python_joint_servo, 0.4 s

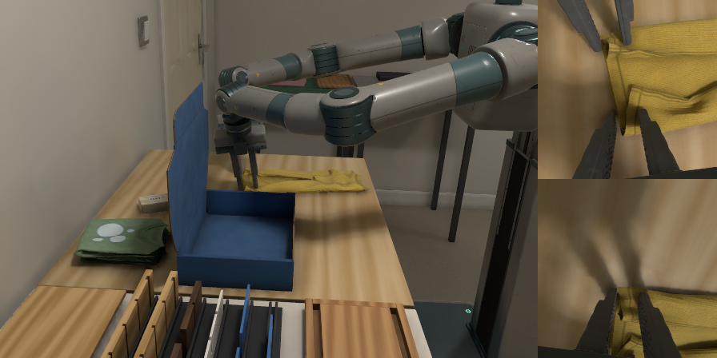R joints 76 12 -82 59 -89 84 -51, 702 -24 18, -17 22 -96, -98 -12 14, 29. L joints 75 23 -82 71 91 -82 -40, 689 88 20, -12 -25 -96, -99 -6 14, 30. Torso joints 704. Base. Camera 581 1382 557, 4 -93 -37, -100 -5 3
right.servo_j([1.319, 0.216, -1.431, 1.024, -1.549, 1.473, -0.898])
right.gripper.move(0.029)
left.servo_j([1.303, 0.400, -1.429, 1.236, 1.585, -1.423, -0.696])
left.gripper.move(0.030)
torso.move(0.704)
base.move(0.000, 0.000, 0.000)

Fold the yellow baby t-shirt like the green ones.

right.servo_j([1.314, 0.212, -1.433, 1.015, -1.551, 1.468, -0.903])
left.servo_j([1.293, 0.394, -1.431, 1.228, 1.579, -1.415, -0.700])
